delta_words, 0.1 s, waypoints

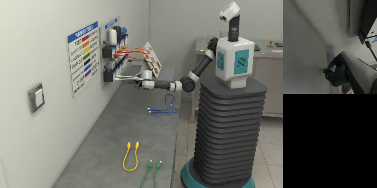R -7 809 2031, 21 79 57, -75 -25 61, 2, tips 14 35 123, 17 59 124, 6 45 63, -10 42 57, -22 42 51. Base. Camera 1668, 0 40 92, 100 0 0

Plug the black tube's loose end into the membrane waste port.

R left 5 up 34 near 4 tipaway 0 close 2t506532485i505471485m500500500r500500500l500501499 B500500500
